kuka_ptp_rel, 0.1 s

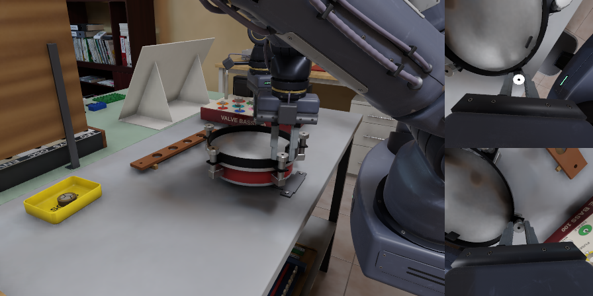R joints -45 43 -39 101 9 47 147, 457 -105 104, 1 0 -100, 64 -77 0, 23. L joints 25 47 68 126 -63 71 -166, 320 84 105, 0 -1 -100, -94 -35 0, 23. Torso joints 498. Base. Camera 142 644 369, 45 -80 -40, -87 -50 1

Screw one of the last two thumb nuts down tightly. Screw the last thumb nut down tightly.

R: PTP_REL {A1 0.00, A2 0.02, A3 -0.03, A4 -0.03, A5 0.01, A6 0.03, A7 0.15}
R: GRIP(34.1)
L: PTP_REL {A1 -0.02, A2 -0.01, A3 -0.03, A4 -0.02, A5 0.03, A6 -0.02, A7 0.12}
L: GRIP(34.1)
